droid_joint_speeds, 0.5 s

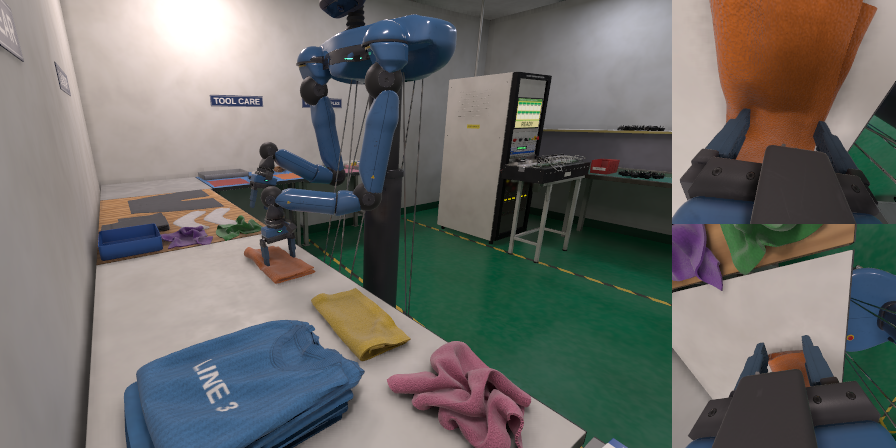R joints 6 -21 139 2 -104 84, 339 -236 941, 26 1 -97, -97 0 -26, 50. L joints -32 1 96 3 -100 -54, 371 21 806, -7 -1 -100, -100 -5 7, 92. Torso joints 727. Base. Camera 819 1080 1278, -52 -80 -29, -84 55 -1

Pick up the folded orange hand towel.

[-0.08, 0.09, -0.10, -0.02, -0.07, 0.01, 0.36, 0.08, -0.06, 0.38, -0.03, -0.28, 0.03, 0.18, 0.000, 0.000, 0.000, 0.000]
